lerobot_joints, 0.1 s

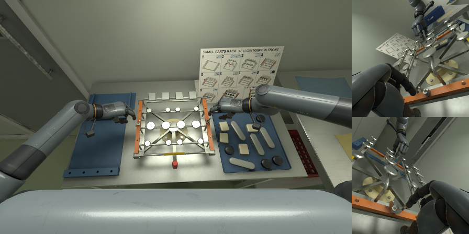R joints 41 75 -72 103 138 -23 -80, 489 -196 127, 11 26 -96, 36 89 28, 19, tips 17 26 123, 27 79 125, 6 44 75, -13 40 67. L joints -3 52 -19 109 89 -46 -57, 472 217 123, 14 -25 -96, -44 85 -29, 12, tips 17 -27 124, 25 -67 125, 6 -44 75, -13 -40 67. Torso joints 869. Base. Head 0 60. Camera 117 -1 753, 50 0 -87, 0 -100 0
{"right_j1.pos": 41.1, "right_j2.pos": 74.6, "right_j3.pos": -72.2, "right_j4.pos": 103.3, "right_j5.pos": 137.6, "right_j6.pos": -23.1, "right_j7.pos": -79.7, "right_grip.pos": 20, "right_thumb_x.pos": 17.0, "right_thumb_y.pos": 26.1, "right_thumb_z.pos": 123.4, "right_index_x.pos": 26.5, "right_index_y.pos": 79.5, "right_index_z.pos": 125.0, "right_middle_x.pos": 5.6, "right_middle_y.pos": 43.9, "right_middle_z.pos": 75.4, "right_ring_x.pos": -13.1, "right_ring_y.pos": 40.3, "right_ring_z.pos": 67.1, "left_j1.pos": -3.1, "left_j2.pos": 52.0, "left_j3.pos": -18.9, "left_j4.pos": 108.7, "left_j5.pos": 89.3, "left_j6.pos": -45.9, "left_j7.pos": -56.7, "left_grip.pos": 12, "left_thumb_x.pos": 16.8, "left_thumb_y.pos": -27.0, "left_thumb_z.pos": 123.6, "left_index_x.pos": 25.3, "left_index_y.pos": -67.2, "left_index_z.pos": 125.3, "left_middle_x.pos": 5.6, "left_middle_y.pos": -43.7, "left_middle_z.pos": 75.3, "left_ring_x.pos": -13.1, "left_ring_y.pos": -40.2, "left_ring_z.pos": 67.1, "t1.pos": 869.3, "forward.pos": 0.0, "left.pos": 0.0, "turn_left.pos": 0.0, "pan.pos": -0.1, "tilt.pos": 59.9}

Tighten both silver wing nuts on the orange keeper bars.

{"right_j1.pos": 51.8, "right_j2.pos": 75.5, "right_j3.pos": -84.4, "right_j4.pos": 108.8, "right_j5.pos": 126.0, "right_j6.pos": -17.5, "right_j7.pos": -66.6, "right_grip.pos": 18, "right_thumb_x.pos": 17.0, "right_thumb_y.pos": 25.0, "right_thumb_z.pos": 122.9, "right_index_x.pos": 26.5, "right_index_y.pos": 75.9, "right_index_z.pos": 125.0, "right_middle_x.pos": 5.6, "right_middle_y.pos": 44.0, "right_middle_z.pos": 74.9, "right_ring_x.pos": -13.2, "right_ring_y.pos": 40.4, "right_ring_z.pos": 66.8, "left_j1.pos": -2.8, "left_j2.pos": 53.9, "left_j3.pos": -22.2, "left_j4.pos": 113.1, "left_j5.pos": 79.9, "left_j6.pos": -43.3, "left_j7.pos": -46.3, "left_grip.pos": 9, "left_thumb_x.pos": 16.8, "left_thumb_y.pos": -28.5, "left_thumb_z.pos": 123.1, "left_index_x.pos": 24.9, "left_index_y.pos": -62.2, "left_index_z.pos": 124.2, "left_middle_x.pos": 5.6, "left_middle_y.pos": -43.7, "left_middle_z.pos": 74.4, "left_ring_x.pos": -13.1, "left_ring_y.pos": -40.2, "left_ring_z.pos": 65.6, "t1.pos": 868.8, "forward.pos": 0.0, "left.pos": 0.0, "turn_left.pos": 0.0, "pan.pos": 0.0, "tilt.pos": 59.9}
